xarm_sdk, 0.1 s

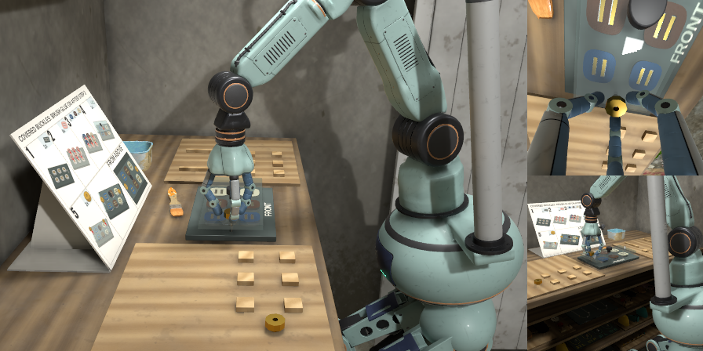R 398 134 62, -1 2 -100, -96 29 2, 37, tips 0 -26 146, 23 14 147, -23 13 147. Base. Camera 361 1170 539, -3 -93 -36, -100 2 3
arm.set_servo_cartesian([398.3, 134.5, 62.0, 179.1, 0.6, -107.0])
arm.set_gripper_position(219)
arm.move_thumb(0.0, -26.3, 146.1)
arm.move_index(22.7, 13.6, 146.8)
arm.move_middle(-22.8, 13.0, 147.0)
base.move(0.0, 0.0, 0.0)

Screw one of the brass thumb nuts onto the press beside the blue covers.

arm.set_servo_cartesian([398.4, 134.5, 62.0, 179.5, 0.9, -81.0])
arm.move_thumb(0.0, -26.4, 146.1)
arm.move_index(22.5, 13.6, 146.9)
arm.move_middle(-22.6, 13.0, 147.1)
